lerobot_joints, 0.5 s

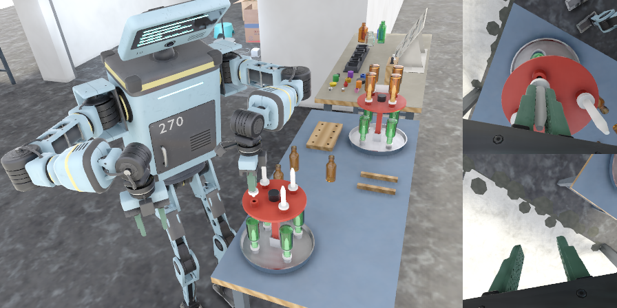R joints 105 56 -87 104 93 -95 64, 453 -301 305, 1 0 -100, 26 97 0, 46. L joints 104 13 -88 85 -87 92 -63, 467 13 288, -1 -1 -100, -70 72 0, 13. Torso joints 504. Base. Camera 1230 -495 995, -72 43 -54, 56 82 -11
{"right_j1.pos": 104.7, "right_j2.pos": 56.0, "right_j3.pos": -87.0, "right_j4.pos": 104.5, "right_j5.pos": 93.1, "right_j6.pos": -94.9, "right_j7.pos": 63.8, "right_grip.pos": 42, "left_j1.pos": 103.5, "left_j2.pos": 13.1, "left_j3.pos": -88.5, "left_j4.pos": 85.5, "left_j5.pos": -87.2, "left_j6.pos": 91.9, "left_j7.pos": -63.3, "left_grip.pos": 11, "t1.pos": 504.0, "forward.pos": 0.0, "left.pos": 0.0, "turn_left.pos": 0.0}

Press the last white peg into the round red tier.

{"right_j1.pos": 104.7, "right_j2.pos": 55.8, "right_j3.pos": -87.0, "right_j4.pos": 104.3, "right_j5.pos": 93.1, "right_j6.pos": -95.0, "right_j7.pos": 63.7, "right_grip.pos": 42, "left_j1.pos": 100.0, "left_j2.pos": 13.2, "left_j3.pos": -90.6, "left_j4.pos": 85.7, "left_j5.pos": -90.4, "left_j6.pos": 88.7, "left_j7.pos": -63.3, "left_grip.pos": 0, "t1.pos": 503.9, "forward.pos": 0.0, "left.pos": -0.1, "turn_left.pos": 0.0}
